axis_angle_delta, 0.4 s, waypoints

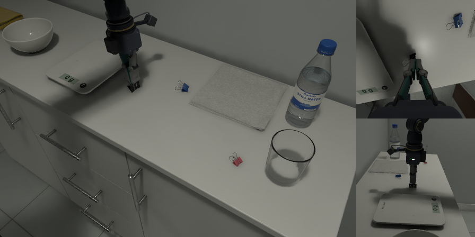R 440 246 844, 8 -9 -99, 62 -77 12, 1. Camera 435 -396 1329, 13 68 -72, 98 -20 -1

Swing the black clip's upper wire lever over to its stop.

position: 0.6 -0.6 -0.2; rotation: 0.79 0.61 -0.03 12.9; gripper: 1.6
